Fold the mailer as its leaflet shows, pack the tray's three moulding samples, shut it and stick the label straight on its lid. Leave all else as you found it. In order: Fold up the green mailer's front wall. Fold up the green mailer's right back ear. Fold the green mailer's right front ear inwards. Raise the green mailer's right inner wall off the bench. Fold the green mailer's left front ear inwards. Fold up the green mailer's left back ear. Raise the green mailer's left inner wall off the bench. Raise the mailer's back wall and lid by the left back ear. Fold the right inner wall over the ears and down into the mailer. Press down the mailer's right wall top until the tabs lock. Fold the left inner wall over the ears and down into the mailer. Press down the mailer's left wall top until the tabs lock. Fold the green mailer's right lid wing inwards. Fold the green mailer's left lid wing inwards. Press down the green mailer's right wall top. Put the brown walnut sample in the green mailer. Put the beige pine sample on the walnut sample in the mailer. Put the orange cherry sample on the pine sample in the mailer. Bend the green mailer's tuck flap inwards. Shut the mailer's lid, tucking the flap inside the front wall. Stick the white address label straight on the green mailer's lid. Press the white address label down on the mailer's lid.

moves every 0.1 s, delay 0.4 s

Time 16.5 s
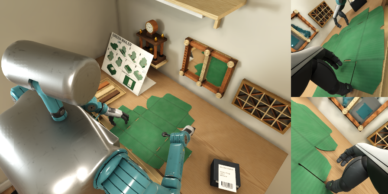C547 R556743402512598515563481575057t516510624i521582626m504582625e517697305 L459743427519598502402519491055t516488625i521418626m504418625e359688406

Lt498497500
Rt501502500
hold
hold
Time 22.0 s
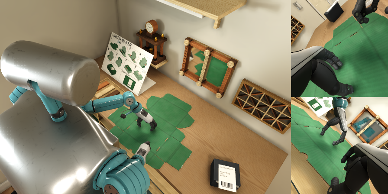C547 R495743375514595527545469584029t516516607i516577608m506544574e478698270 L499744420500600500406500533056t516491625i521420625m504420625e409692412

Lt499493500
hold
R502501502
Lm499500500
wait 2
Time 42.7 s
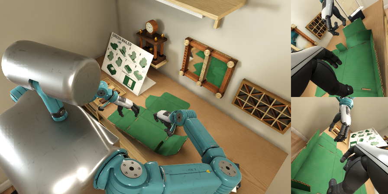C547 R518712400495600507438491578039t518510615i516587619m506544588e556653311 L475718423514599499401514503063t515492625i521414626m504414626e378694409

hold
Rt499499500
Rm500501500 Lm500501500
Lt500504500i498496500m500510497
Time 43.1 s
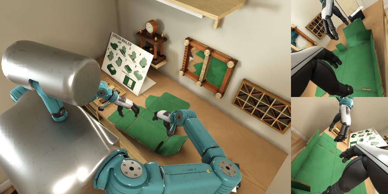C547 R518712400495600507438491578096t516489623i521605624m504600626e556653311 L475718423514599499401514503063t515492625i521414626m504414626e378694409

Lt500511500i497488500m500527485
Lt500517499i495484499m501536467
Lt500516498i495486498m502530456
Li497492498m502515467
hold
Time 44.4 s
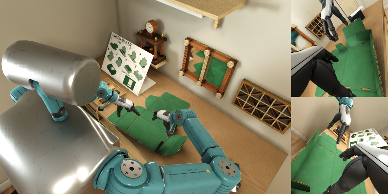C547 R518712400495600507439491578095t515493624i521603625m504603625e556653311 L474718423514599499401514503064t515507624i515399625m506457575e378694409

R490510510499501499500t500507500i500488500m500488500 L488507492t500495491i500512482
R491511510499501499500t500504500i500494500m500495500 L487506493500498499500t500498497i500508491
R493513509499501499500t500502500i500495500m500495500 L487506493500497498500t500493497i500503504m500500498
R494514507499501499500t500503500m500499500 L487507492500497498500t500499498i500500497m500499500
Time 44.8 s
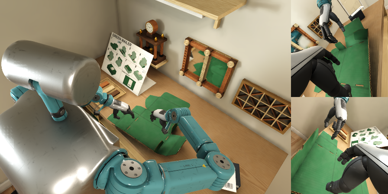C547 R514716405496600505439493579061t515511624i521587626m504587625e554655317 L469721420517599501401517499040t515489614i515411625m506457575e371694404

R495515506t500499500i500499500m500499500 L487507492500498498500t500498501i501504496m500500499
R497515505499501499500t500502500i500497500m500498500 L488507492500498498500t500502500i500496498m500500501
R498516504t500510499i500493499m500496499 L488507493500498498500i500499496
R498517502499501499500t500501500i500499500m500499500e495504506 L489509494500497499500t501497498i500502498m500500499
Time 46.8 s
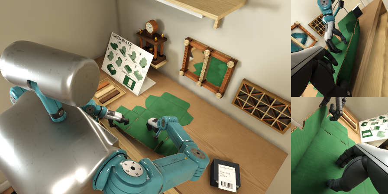C547 R508745412500600501443499582045t516515624i521574625m504576625e540669330 L463739420526597500403526500030t516484607i516422607m506457574e359690399

Rt499508500i499497500 L526499484499517500500
L522502478500516500500t500499499
R502515496500500500500i500498500 L516504475500516500500
L511507474500517500500
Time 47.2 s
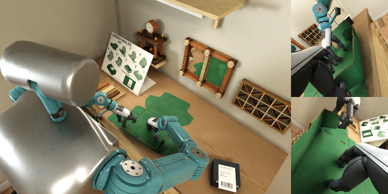C547 R508745412500600500443500582045t516515624i521574625m504576625e540669330 L474736422525597494406526524030t515484607i516422607m506457574e371689413

Rt499507499i500499500 L507510476500515500500
L503512479499511501500t501500500
Rt499506500 L500511485499507501500t501501500
L500506493
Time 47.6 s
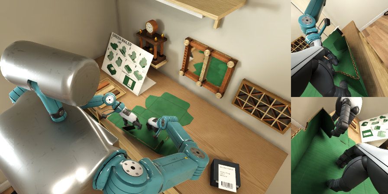C547 R508745413500600500443500582044t516515624i521573625m504574625e540669331 L482737412523597488415526546029t515483607i516422607m506457574e382691415

L500503499500501500500
L501501501
Lt501501500
hold
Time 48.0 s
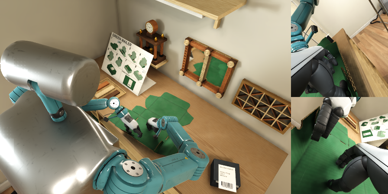C547 R508745413500600500443500582044t516514624i521573625m504574625e540669330 L483741404521597485423526558029t516483607i516422607m506457574e387692415

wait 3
L501502501
Lt501501500
hold
L501501501
hold
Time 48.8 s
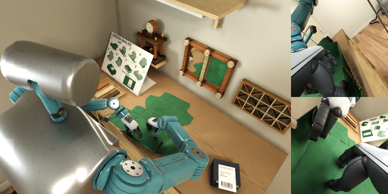C547 R508745413500600500443500582044t516514624i521573625m504574625e540669331 L483741404521597485423526558029t516484607i516422607m506457574e387692414

hold
L506486512
L509471521
L503463516
L492466500t499500500
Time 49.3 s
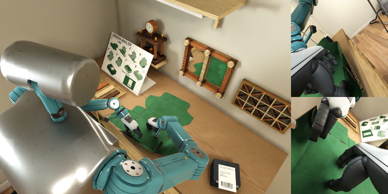C547 R508745413500600500443500582044t516514624i521573625m504574625e540669331 L483742404521597485423526558029t516484607i516422607m506457574e387692414

L483478482
L478493468
L477508464
L480517468
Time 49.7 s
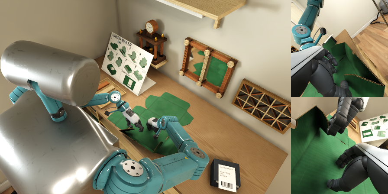C547 R508745413500600500443500582044t516514624i521573625m504574625e540669331 L484732409521597485423526558030t517484607i516422607m506457574e388689419

L490525482
L500528497
L509520511
L515508520
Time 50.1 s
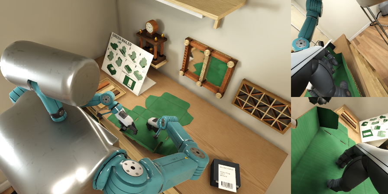C547 R508745413500600500443500582044t516515624i521573625m504574625e540669331 L476727397521597485423526558030t516484607i516422607m506457574e378689417

L518501525
L517500524
L511502516
L503501506t500499500
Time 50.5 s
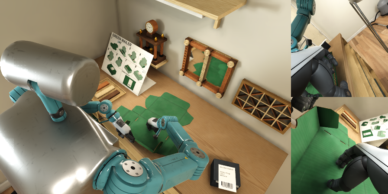C547 R508745413500600500443500582044t516515624i521573625m504574625e540669331 L474737394521597485423526558030t516484607i516422607m506457574e377691413

L493486498501498501500
L487471498501496501500
L489472515501494500500
L496484538501492500500
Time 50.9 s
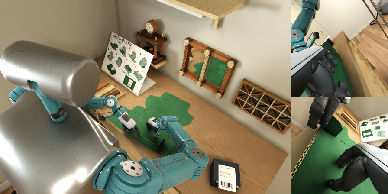C547 R508745413500600500443500582044t516515624i521573625m504574625e540669331 L480736402521597484423526558030t516484607i516422607m506457573e384691416

Rt499505500i499500500 L501495552501492501500
Rm500501500 L503501556502492501500t500501500
L504505555502492501500
L506509554502492501500
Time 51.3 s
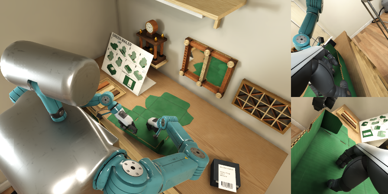C547 R508745412500600500443500582044t516515624i521574625m504574625e540669331 L476727403521597488420525554029t516483607i516422607m506457574e378688418

Rt499506499i500499500 L510512553502492501500
Rm500499500 L512514553503492501500
Rt499507499i500498500 L513515552503492501500
Rt499508500 L512517551503492501500
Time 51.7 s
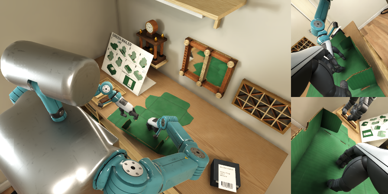C547 R508745412500600500443500582044t516515624i521574625m504574625e540669331 L477727426522597493413523545030t516484607i516422607m506457574e379684423

Rt499509500 L511524545503492500500
L510532536502493500500
R501515496t499508500 L507537520502495501500
L506535506
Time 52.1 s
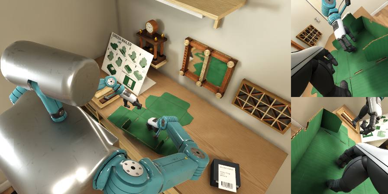C547 R508745412500600500443500582044t516514624i521574625m504574625e540669330 L481732448521598498409520535030t516484607i516422607m506457574e388683427

L508523497
Rt499507500 L511508493500500499500
L507497494498501493500
L504491496496501487500t501499500
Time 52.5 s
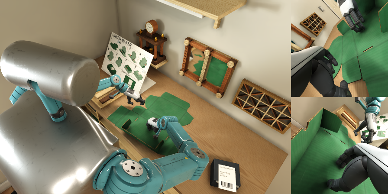C547 R509745412500600500443500582044t516515624i521574625m504574625e540669330 L484743462521598502406519527030t516484607i516422607m506457574e401682427

Rm500501500 L504486496496501488500
Rt499507500i500499501 L506484495498501493500t502497499
L510483493
L514481491499500499500t503496498
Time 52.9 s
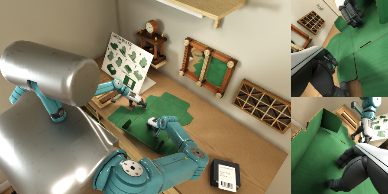C547 R508745413500600500443500582044t516514624i521573625m504573625e540669331 L487748461524597502406522527031t514486608i516422607m506457574e405683425

Ri500501500 L517481488t504496498
Rt499507499 L520483484
L524489481
Rt499506500 L526496480
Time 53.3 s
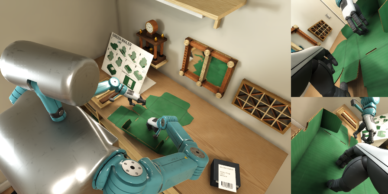C547 R508745413500600500443500582044t516513624i521572625m504574625e540669331 L488741461534594500410533527031t514486608i516422607m506457574e401685424

Rt499507500 L526506480499500501500t503501500
Rt499508500i500499500 L524514481500500502500t502503501
L521521483500500503500t501506502
Ri500498500 L520519486500499503500t500505501
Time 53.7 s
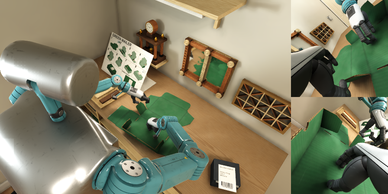C547 R509745413500600500443500582044t516514624i521573625m504574625e540669330 L494732456535594500410534527027t516481606i516422607m506457574e401684425

L517519489501499505500
L515521491502500506500t499502500
L512520493502500506500
L509518495501499505500t498501500
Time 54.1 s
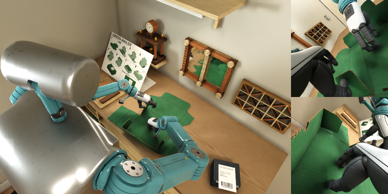C547 R509745412500600500443500582044t516514624i521573624m504574624e540669330 L504735448532595499409531527028t518482606i516422607m506457574e408685422

L505511498
L502505500501500501500t499500500
hold
hold
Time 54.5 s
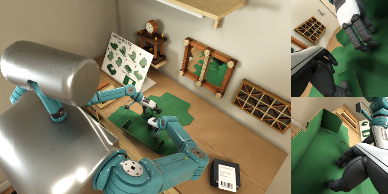C547 R509745412500600500443500582044t516514624i521573624m504574624e540669331 L510743444524597502406523527031t517485607i516422607m506457574e416684420

Lt499499499
hold
hold
L497481508499501500500
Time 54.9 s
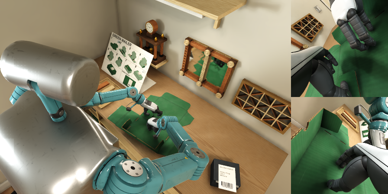C547 R509745412500600500443500582044t516514624i521573624m504574624e540669331 L511746443522598503406520527031t516485607i516422607m506457574e419684419

L491462514499502501500
L481457515499504501500
L470465510498505501500t501500500
L459479505498505502500e458497514
L451492501498504502500
L448501500498504502500
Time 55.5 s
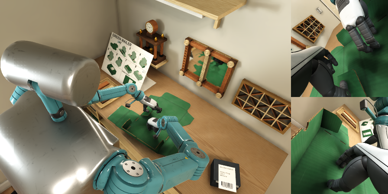C547 R509745412500600500443500582044t516514624i521573625m504574624e540669331 L509738446521598502406520528029t515484607i516422607m506457574e415683422

L448503502498505502500
L448506505498505502500
L449510508498505502500
L450513510498505502500
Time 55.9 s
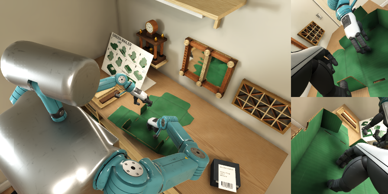C547 R509745412500600500443500582044t516514624i521573624m504574624e540669331 L492728448519598499408518534029t516484607i516422607m506457574e398682428

L452516511498505502500
L461527509498504502500
L474537507499504502500
L489540503
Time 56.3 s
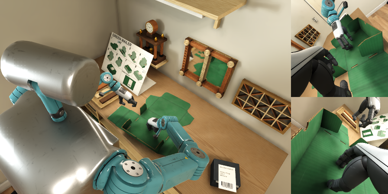C547 R509745412500600500443500582044t516514624i521573624m504574624e540669331 L470730449517598496410517539029t516484607i516422607m506457574e381680428

L499535499
L509522494
L513507492499500499500
L510497493496500494500
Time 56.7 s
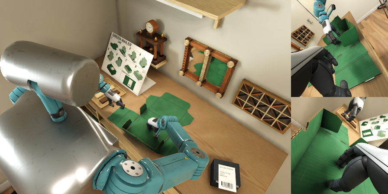C547 R509745412500600500443500582044t516514624i521573624m504574624e540669330 L453740452515599493412516545029t516484607i516422607m506457574e374680426

L506490496493500488500
L506486496494500490500
L508484495497500495500
L511483493
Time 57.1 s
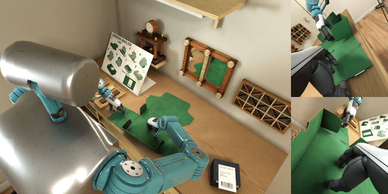C547 R509745412500600500443500582044t516514624i521573625m504574624e540669331 L454748450514599493412516545030t516484607i516422607m506457574e378683424

L513482491t501496498
L517483488t501495498
Ri500500501 L519486487t501494498
L516493489t501494498
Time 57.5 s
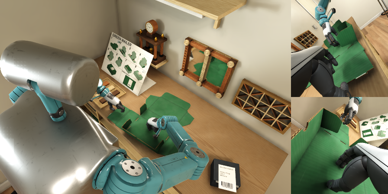C547 R509745413500600500443500582044t516514624i521572624m504574624e540669331 L455743450525596487415528544032t515487608i516422607m506457574e376684423

hold
hold
L506507496
Rt499508499
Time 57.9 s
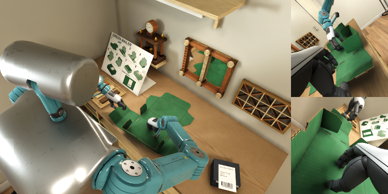C547 R509745413501600500443501582045t516513624i521572624m504574624e540669331 L459735447525596488415528544031t516486607i516422607m506457574e374682424

Lt500501500
hold
Rt499508500 Lt500502501
L499509501
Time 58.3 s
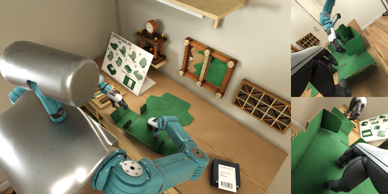C547 R509745412500600500443500582044t516513624i521572625m504574625e540669330 L460734446525596488415528544026t517481606i516422607m506457574e374682424

L489512508t499502501e497498501
L485518512t499502501
L486524512
L493526507t500501500
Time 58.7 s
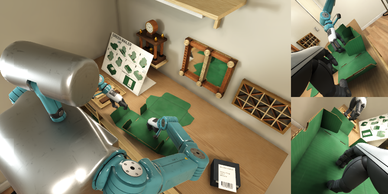C547 R509745412500600501443499582045t516513624i520572625m504574625e540669330 L460734446526596488415528544027t517482606i516422607m506457574e374682424

L500524502
L510515495499500498500
L518506488498500495500
L523500484497500493500
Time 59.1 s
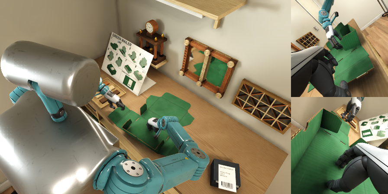C547 R509745412500600500443500582044t516513624i521572625m504574625e540669330 L455740450526596487415529544030t515484607i516422607m506457574e375682424

L524498483496500493500
L521492486497500495500t500499500
L517484487497500496500t501499500
L517480485500500501500
